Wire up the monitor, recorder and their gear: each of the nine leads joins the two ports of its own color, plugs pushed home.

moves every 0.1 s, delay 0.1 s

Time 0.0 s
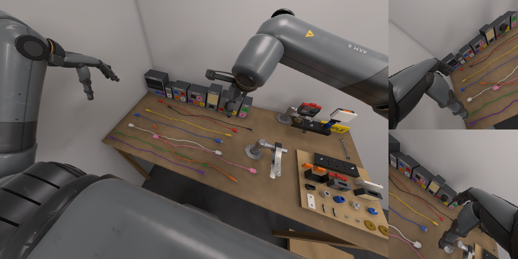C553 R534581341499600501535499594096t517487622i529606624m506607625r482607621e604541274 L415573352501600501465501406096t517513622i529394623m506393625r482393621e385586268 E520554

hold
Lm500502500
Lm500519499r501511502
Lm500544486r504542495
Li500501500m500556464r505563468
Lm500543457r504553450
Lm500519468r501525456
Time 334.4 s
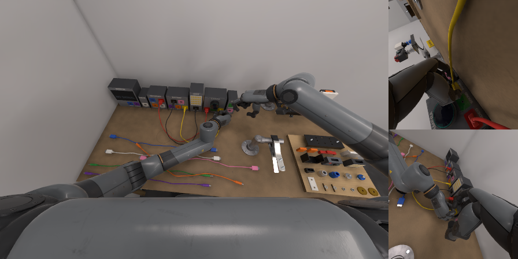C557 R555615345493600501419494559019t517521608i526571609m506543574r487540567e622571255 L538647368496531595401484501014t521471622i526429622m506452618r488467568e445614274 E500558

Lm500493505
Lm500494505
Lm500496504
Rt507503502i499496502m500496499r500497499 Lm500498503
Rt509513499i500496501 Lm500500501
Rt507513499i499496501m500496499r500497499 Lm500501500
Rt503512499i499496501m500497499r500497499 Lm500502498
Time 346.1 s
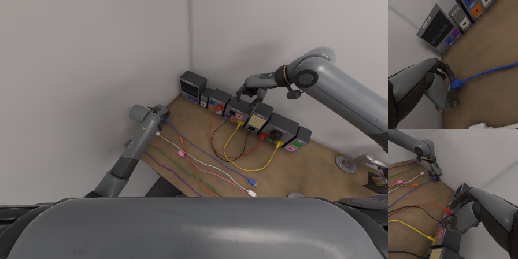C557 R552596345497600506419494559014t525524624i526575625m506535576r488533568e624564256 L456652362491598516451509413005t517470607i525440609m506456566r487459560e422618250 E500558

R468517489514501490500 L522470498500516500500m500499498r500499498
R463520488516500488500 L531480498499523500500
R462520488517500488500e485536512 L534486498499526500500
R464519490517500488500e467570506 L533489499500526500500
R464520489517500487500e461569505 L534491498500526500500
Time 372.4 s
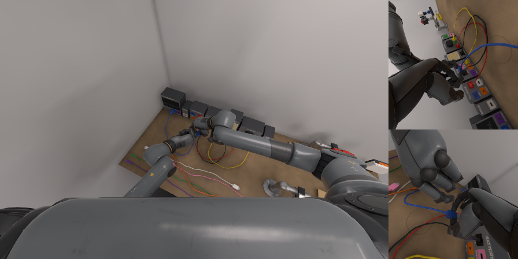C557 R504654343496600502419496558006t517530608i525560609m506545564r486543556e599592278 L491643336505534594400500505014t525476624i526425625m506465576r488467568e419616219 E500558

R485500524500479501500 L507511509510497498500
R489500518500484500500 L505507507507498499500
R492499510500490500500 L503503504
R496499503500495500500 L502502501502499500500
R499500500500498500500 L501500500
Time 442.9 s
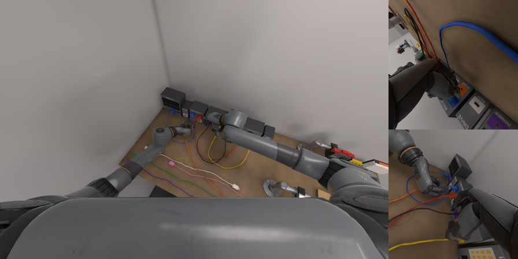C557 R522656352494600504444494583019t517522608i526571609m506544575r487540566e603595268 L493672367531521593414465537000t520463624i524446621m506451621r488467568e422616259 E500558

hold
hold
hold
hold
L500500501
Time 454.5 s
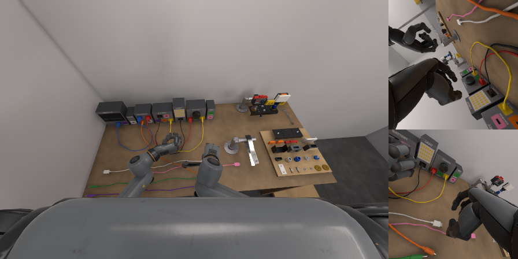C557 R515655305499600507536494593012t517527608i526565609m506544575r487540567e583616231 L473649332514516598401499514016t520474624i525432624m506451620r488467568e416612212 E500558

R499517470500527500500e472506478
R499526475500523500500e478503483
R500534482499518500500e482502487
R501535490499510500500e488501494
R501531496500504500500e495501499
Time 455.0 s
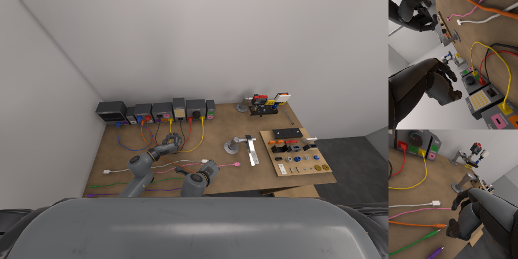C557 R515667291502600506574494568012t517527608i526565609m506544575r487540567e570619220 L473649332514516598401499514016t520474624i525432624m506451620r488467568e416612212 E500558

R500520499
R500509500
R500503500
hold
hold
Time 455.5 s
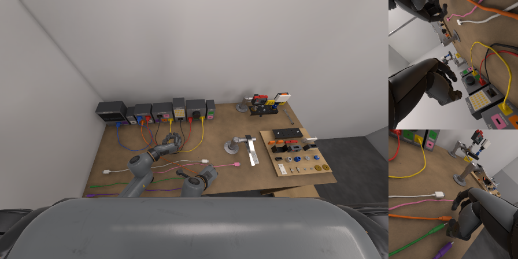C557 R515677290502600506576494565012t517527608i526565609m506544575r487540567e568619220 L473649332514516598401499514016t520474624i525432624m506451620r488467568e416612212 E500558

R500505500
R500511499499499499500
R500512499
R500511500
R500507500
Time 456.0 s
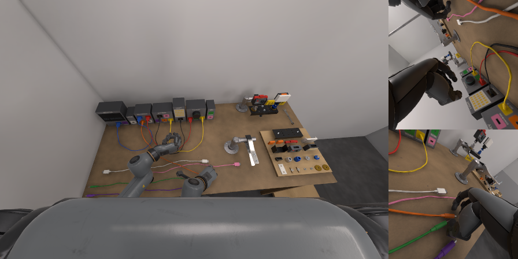C557 R515681289503600505575494566011t517527607i526565609m506544575r487540567e568619220 L473649332514516598401499514016t520474624i525432624m506451620r488467568e416612212 E500558

Rt500500501
hold
Rt500499502
hold
Rt500501502i499496500
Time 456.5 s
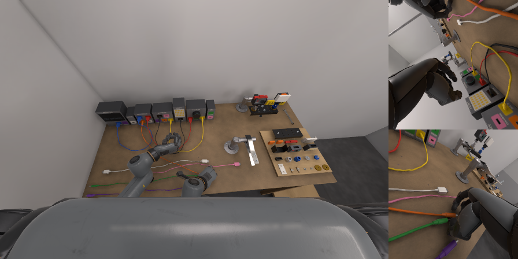C557 R515682290503600506575494566009t517529606i526565609m506544575r487540567e568619220 L473649332514516598401499514016t520474624i525432624m506451620r488467568e416612212 E500558

Rt500503502i499495500
R500500501i499495500
Rt500503500i499495500
Rt500502500i499495500
R500500500i499495500
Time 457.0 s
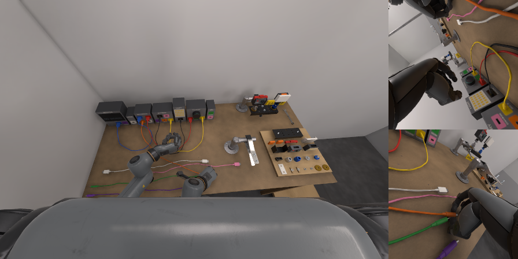C557 R515682290503600505575494566003t517532608i525559609m506544575r487540567e568619220 L473649332514516598401499514016t520474624i525432624m506451620r488467568e416612212 E500558

Rt500503500i500500499
Rt500504500
Rt501500499i500499499
R500501500t501501499i500495499m500500499r500500499
Rt501501498i500493498m500500497r500500497
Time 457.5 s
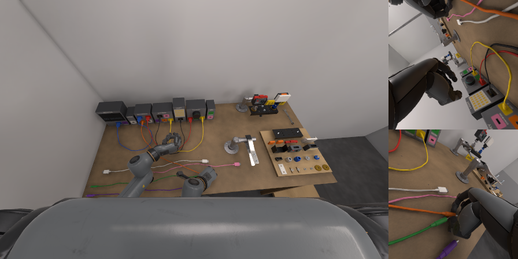C557 R515682290503600505575494566000t517534608i525557609m506544575r487540567e568619220 L473649332514516598401499514016t520474624i525432624m506451620r488467568e416612212 E500558

R500501500
R500502500t501504499m500500497r500500497
Ri500497499m500500497r500500497
R500502500m500500497r500500497
hold
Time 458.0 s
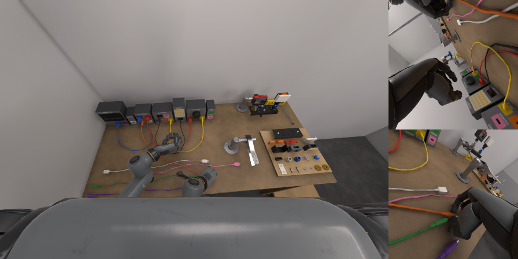C557 R515682290503600506575494566000t517533607i525555609m506544570r487540562e568619221 L473649332514516598401499514016t520474624i525432624m506451620r488467568e416612212 E500558

Rm500500497r500500497
hold
hold
R500494500t501504499i500495498m500501498r500501499 L499500500
R499484501500499500500t501508497i499492496 L497500499
R494472507500495500500t501511495i499490494r500501499 L495500498
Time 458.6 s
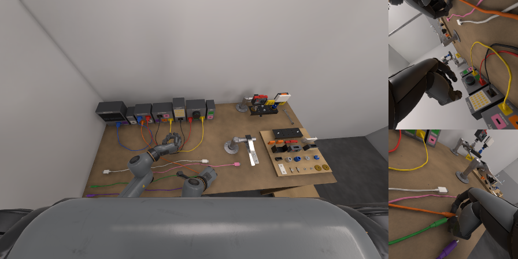C557 R515681290503600505575494566000t517534607i525555609m506544567r487541559e568619220 L473649332514516598401499514016t520474624i525432624m506451620r488467568e416612212 E500558

R488465513500489500500t502511495m500500498r500501499 L493500498
R480472523500480500500t502512495i499489493r500501498 L490501497500501500500
R473483531500473500500t503511495e507504534 L487502496
R470489535500471500500r500501499 L484502496
R469490536501470500500 L482502496500501500500
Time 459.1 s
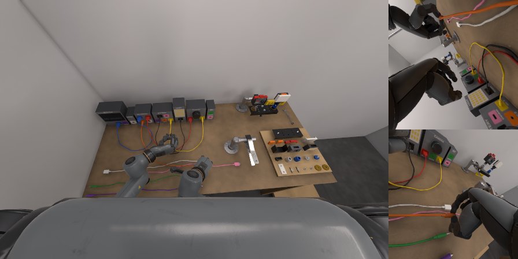C557 R506667299501600506554494584000t515535607i525554609m506545564r486542557e570620229 L469650331515517598401499515016t520474624i525432624m506451620r488467568e414611210 E500558

R469491535501470500500 L480503495
R469492535500471501500 L479504495501501500500
R469494536500471501500e503494542 L480508497501501500500
R469496536500470501500e503491545 L483512501500502500500
R469498536500470501500 L493513505
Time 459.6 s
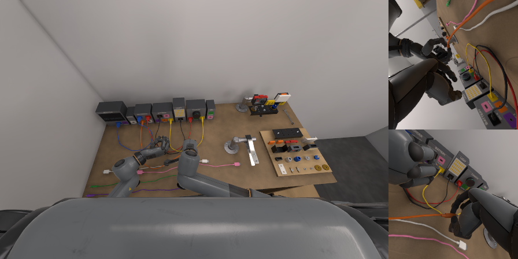C557 R489663319499600506500494600000t515535607i525554609m506545564r486543557e571620250 L458652328516516597401499517016t520474624i525432624m506451620r488467568e411608208 E500558

R470500537500470501500 L502512508500501500500
R469501537500470501500 L507509508
R470501536499471501500 L508507506
R474500530499476501500 L506505504
R479500524500481501500 L504503503
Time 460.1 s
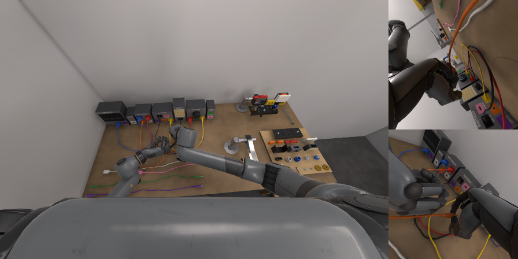C557 R472663339496600504447495584000t515535607i525554609m506545564r486543557e567612275 L458658331518516597402499519016t520474624i525432624m506451620r488467568e412611213 E500558

R488500514500488501500 L503501502
R495499507500495501500 Li500500501
Li500501501
R500500500500500501500 Li500500501
hold
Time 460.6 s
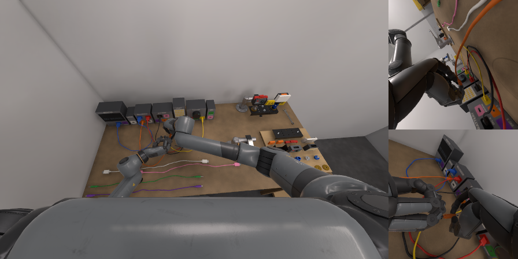C557 R466663346495600503431494572000t515535607i525554609m506545564r486543557e564606284 L460659332518516597402499519016t520474624i525433625m506451620r488467568e413612214 E500558

Li500498500
Li500496499
Rt505511495i499488492m500500499 L500501500i500497499
Li500499500
hold
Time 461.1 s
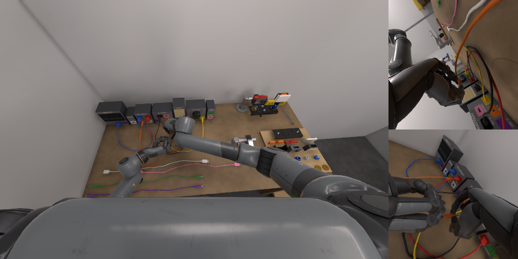C557 R466663346494600503431494572000t515535607i525554609m506545563r486543557e564607284 L459659332518516597402499519017t520474624i526431624m506451620r488467568e413612214 E500558

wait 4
Li500500501
Li500500501
Li500499500
Li500500499
hold
Rt506511495 L504502501501500500500
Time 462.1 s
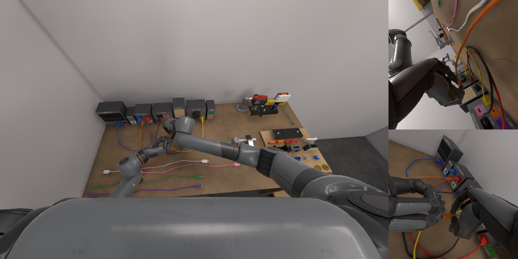C557 R466663346494600503431494572000t515535607i525554609m506545563r486543557e564607284 L459659332518516597402499519016t520474624i525433625m506451620r488467568e413612214 E500558

L508505503502498500500
L512507507503497500500i500498501
L514509511503497500500
L510506510502498499500
L504503506
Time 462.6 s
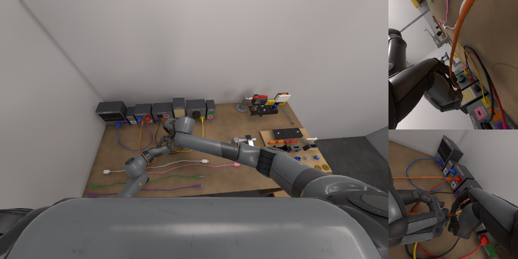C557 R466663346494600503431494572000t517535607i525554609m506545563r486543557e564607284 L464662335515512598401499515016t520474624i525432625m506451620r488467568e420615216 E500558

L500501502i500501500
hold
hold
hold
hold
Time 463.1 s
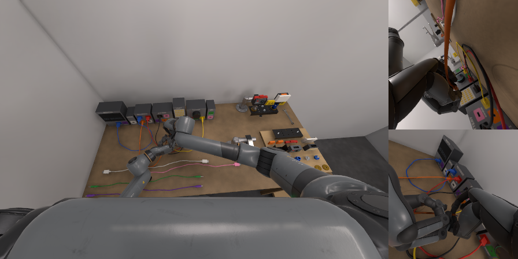C557 R466663346494600503431494572000t517535607i525554609m506545563r486543557e564607284 L465662337514511598401499515016t520474624i525432625m506451619r488467568e421616217 E500558

hold
hold
hold
Lt500486499i499510499
Lt500486500i498516495
Li499516495
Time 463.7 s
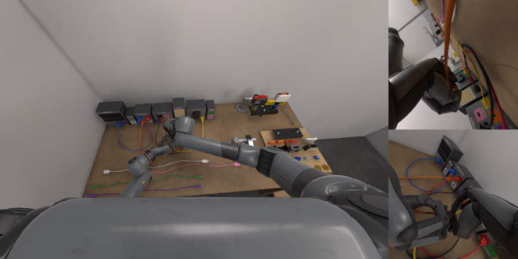C557 R466663346494600503431494572000t517535607i525554609m506545563r486543557e564607284 L465662337514511598401499515008t520468624i525437625m506451619r488467568e421616217 E500558

Lt501490499i499515493
Lt502486497i499515493
Lt502482495i499514493
Lt503478492i499514492
Lt503475489i499514492
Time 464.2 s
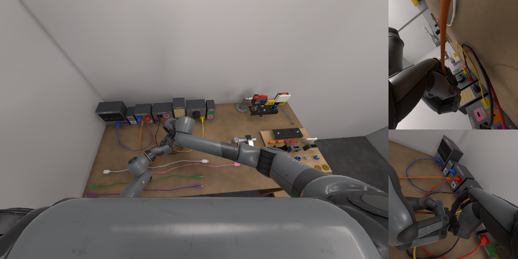C557 R466663346494600503431494572000t517535607i525554609m506545563r486543557e564607284 L465662337514511598401499515000t520464625i524446621m506451619r488467568e421616217 E500558

Lt503475489
Lt503474488m500501500
hold
hold
hold
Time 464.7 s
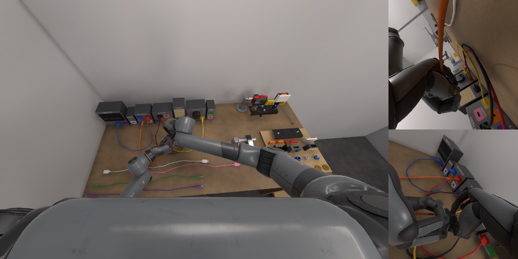C557 R466663346494600502431494572000t517535607i525554609m506545563r486543557e564607284 L465662337514511598401499515000t521462624i524445621m506450620r488467568e421616217 E500558

hold
R500499500t502507497i499492495
Rt501501499i500499499 L500499500
R500498500t500499500i500501500
Rt500498500i500502500 L500499500
R500499500i500502500 L500498500
R500497500t500497500i500503500
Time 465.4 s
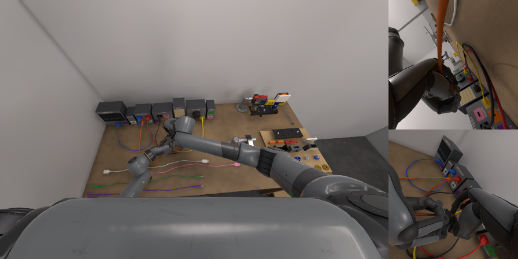C557 R466662346494600503431494572000t516533607i525555610m506545563r486543557e564606284 L465662337514511598401499515000t521461624i524445621m506450620r488467568e421616217 E500558

R502491502t501492500i501509500m500499503r500499503
R507484503t501486501i501514500m500500506r500499505e510493506
R522477498t501489500m500501507r500499505
R534473495500497500500t501496500m500500506r500499505
R523471512500488500500m500500505r500499505
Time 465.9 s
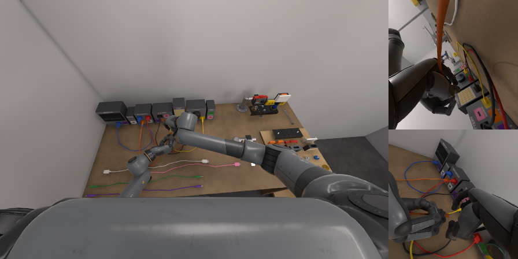C557 R470655346494600503431494572019t517521608i526568610m506544568r487542561e571604285 L465662337514511598401499515000t521461623i524445621m506450620r488467568e421616217 E500558

R503471532500479500500t500502500m500499504r500499504 L501500500500499501500
R489476540499478499500m500500503r500499503 L496502506499497503500
R483484536499483499500 L490505513499494506500
R486491522500490500500m500500501 L483507522498490512500
R495495508500495501500 L480510530497486517500
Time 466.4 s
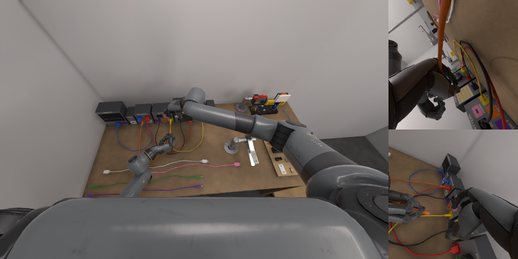C558 R472642360494600501412495548019t517522608i526570610m506544574r487540567e572588299 L463663339509513599401494510000t521461623i524445621m506450620r488467568e421616217 E500558

L480513535497485518500
R502500500 L481515537498486516500
L485517535498490511500
L491517529498494506500
R499501500 L495512517
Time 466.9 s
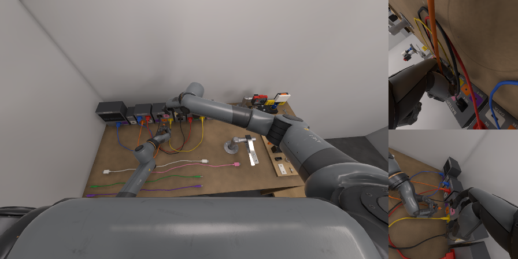C557 R471641362493600500410494544019t517522608i526570610m506544575r487540567e569586302 L452671358482516597407466488000t521461623i524445621m506450620r488467568e425620230 E500558

L498505507500499501500
L501501501
L501500500
hold
hold
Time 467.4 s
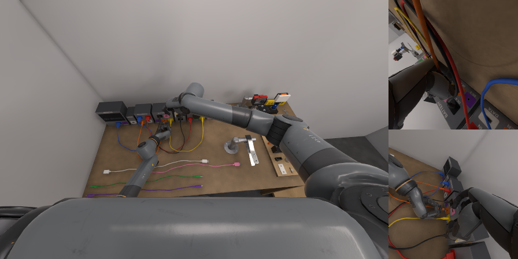C557 R471641362493600500410494544019t517522608i526570610m506544575r487540567e569586302 L451674363479515597408464486000t521461623i524445621m506450620r488467568e429621236 E500558

hold
hold
L501499500500499500500
R500500500 L502500502500497500500
L503501504500495500500
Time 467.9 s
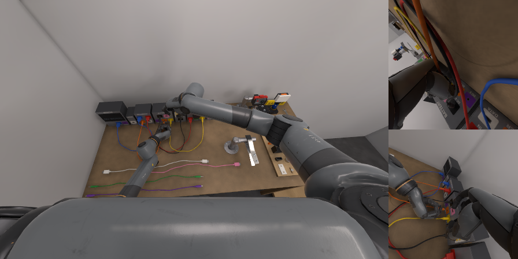C557 R471642362493600500410494544019t517522608i526570610m506544575r487540567e569586302 L451674363479516596408464485000t521461623i524445621m506450620r488467568e429621235 E500558

L504500504501495501500
L503500503500496501500
L501501503500498500500
L500500504
L500500504
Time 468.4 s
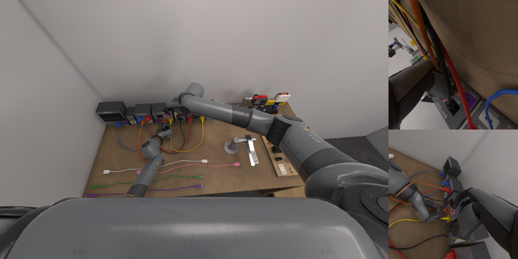C557 R471642362493600500410494544019t517522608i526570610m506544575r487540567e569586302 L452674365472515595409463479000t521461623i524445621m506450620r488467568e436622236 E500558

L499500504
L500500504
hold
L500499503
hold
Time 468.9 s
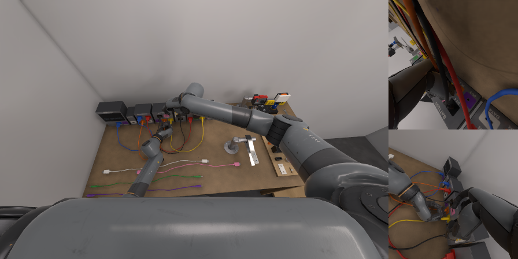C557 R471641362493600500410494544019t517522608i526570610m506544575r487540567e569586302 L452675367472515595409464479000t521461623i524445621m506451620r488467568e436622238 E500558

hold
hold
L499500505
L499500507
L499500508
L499500509
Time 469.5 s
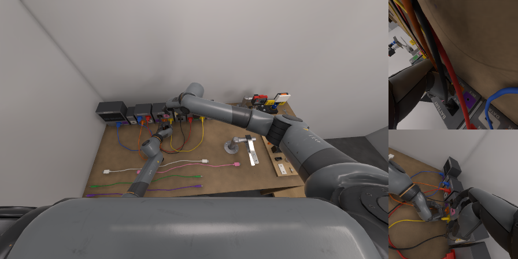C557 R471641362493600500410494544019t517522608i526570610m506544575r487540567e569586302 L452675367472515595409464479000t521461623i524445621m506451619r488467568e436622239 E500558

L499500511
L498499512
L498499513t499498500m500499501
L498499515t498497500
L498498516t498494499m500496503
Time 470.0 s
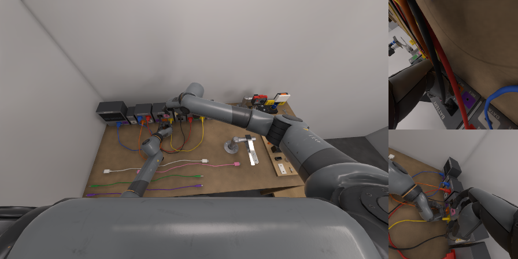C557 R471641363493600501410494544019t517522608i526570610m506544575r487540567e569586303 L452675369472515595409464479000t521463624i524446620m506453618r488467568e436622241 E500558

L496498516t498487496m500491505
L496498516t498481494i499509496m500486507
Lt498477491m500486508
L497498513
L498499511
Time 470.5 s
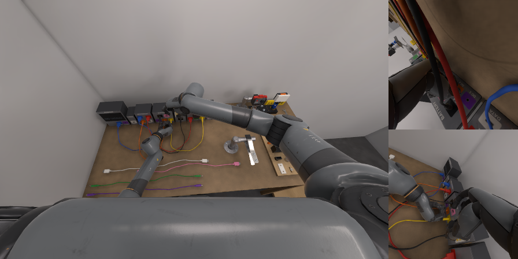C557 R471641363493600501410494544019t517522608i526570610m506544575r487540567e569586303 L452675370474516595409464480000t520464625i524448620m506454618r488467568e435622243 E500558

L499499508t501496499m500498501
L499500506t501494498i499508496m500497501
L500500504t501491497m500498501
L500500501t500487496i499507497m500496502
L500500501t500483494
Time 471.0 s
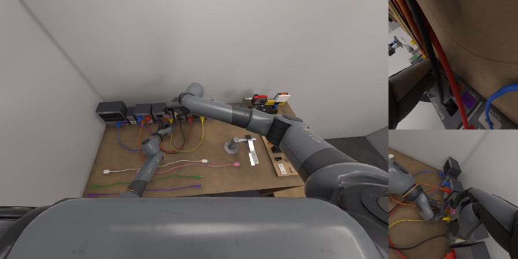C557 R471641362493600500410494544019t517522608i526570610m506544575r487540567e569586302 L452675369473515595409464480000t521464624i524447620m506454618r488467568e435622240 E500558

L500500501t500481493i499508497
R499500500 L500500501
L500500501
hold
L500500502
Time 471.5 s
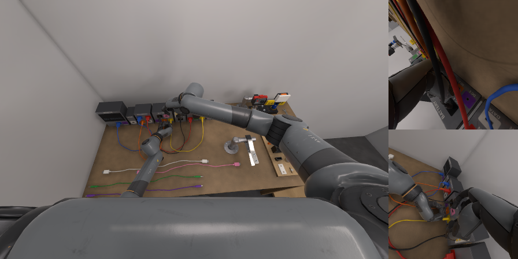C557 R470641362493600500410494544019t517522608i526570610m506544575r487540567e569586302 L452674368472515595409464479000t521462624i524446621m506452619r488467568e436622240 E500558

L500500504
L500500506
L500500508
R501501502 L500500510
L499500511
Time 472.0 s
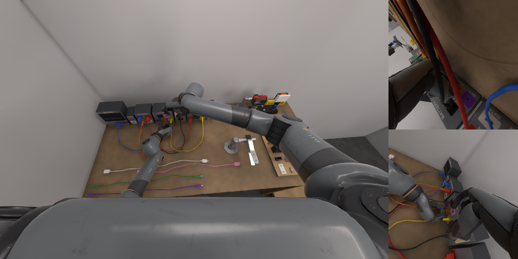C557 R470641363493600501410494544019t517522608i526570610m506544575r487540567e569586303 L452675370473515595409464480000t521462624i524446620m506452619r488467568e436622241 E500558

L499499513t499496499
L498499515t499494498
L498499516t499491498
L497499518t499487496
Lt499483494
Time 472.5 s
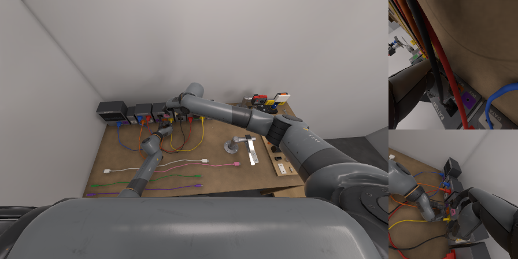C557 R471641363493600501410494544019t517522608i526570610m506544575r487540567e569586303 L453675371474516595408465481000t520464625i524448620m506455618r488467568e434622243 E500558

L496499518t500479492m500497502
L497499516
L497499514t500495499
L498499512t500492498
L498499509t500489497
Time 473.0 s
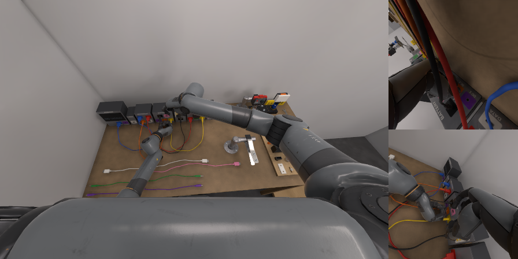C557 R471641363493600501410494544019t517522608i526570610m506544575r487540567e569586303 L452675371474516595408465481000t520464624i524448620m506455618r488467568e434622243 E500558

L498499507t500485495m500497501
L499499505t500481493
L499499503t500478491m500498501
L500500501
R500501501 L500500501
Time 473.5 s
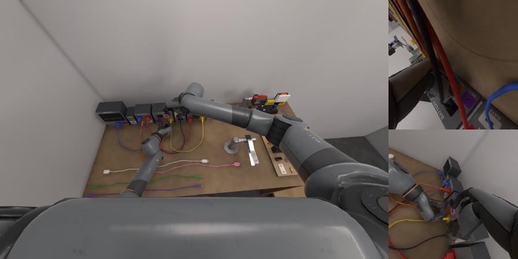C557 R471641362493600500410494544019t517522608i526570610m506544575r487540567e569586302 L452675369473516595409465480000t520463624i524446620m506454618r488467568e435622240 E500558

hold
L500500501500499501500
hold
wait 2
L500500503
L500500505
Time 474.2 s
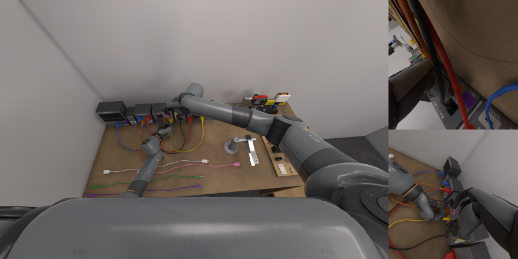C557 R470642362493600500410494544019t517522608i526570610m506544575r487540567e569586302 L452674369472516595409464479000t520462624i524446621m506453618r488467568e435622240 E500558

L500500508
L500500510
L499500512t500497499
L498499514t499495499
L498499516t499493498
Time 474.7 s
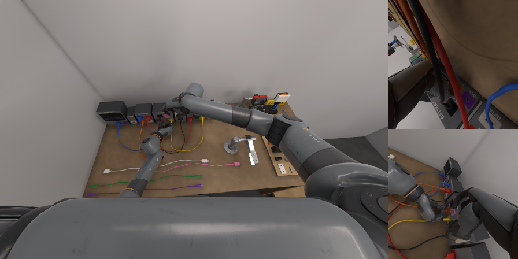C557 R471641363493600501410494544019t517522608i526570610m506544575r487540567e569586303 L453675370473516595409465480000t521463624i524447620m506454618r488467568e435622243 E500558

L497499517t499487497
L496499517t499483494
Lt500479492m500498501
R500503505
L497499517
